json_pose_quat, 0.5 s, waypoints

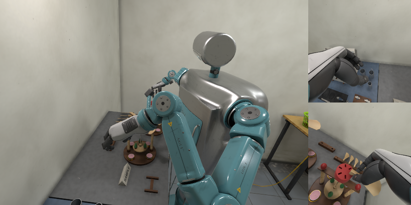R 107 -516 268, 14 18 -97, 89 -45 4, 0, tips 15 35 124, 16 55 126, 7 45 63. L 460 131 428, 11 -46 -88, -97 -24 0, 31, tips 15 -23 125, 22 -69 125, 4 -70 125. Base. Camera 498 553 784, -31 -84 -44, -95 31 7
{"right": {"position": [0.107, -0.516, 0.268], "rotation": [0.041, -0.844, -0.524, -0.106], "gripper": 0.000, "thumb": [0.015, 0.035, 0.124], "index": [0.016, 0.055, 0.126], "middle": [0.007, 0.045, 0.063]}, "left": {"position": [0.460, 0.131, 0.428], "rotation": [0.150, 0.765, -0.597, 0.190], "gripper": 0.031, "thumb": [0.015, -0.023, 0.125], "index": [0.022, -0.069, 0.125], "middle": [0.004, -0.070, 0.125]}, "base": [0.000, 0.000, 0.000]}

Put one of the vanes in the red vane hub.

{"right": {"position": [0.112, -0.515, 0.260], "thumb": [0.016, 0.045, 0.121], "index": [0.018, 0.045, 0.123]}, "left": {"gripper": 0.032, "index": [0.022, -0.070, 0.125]}}
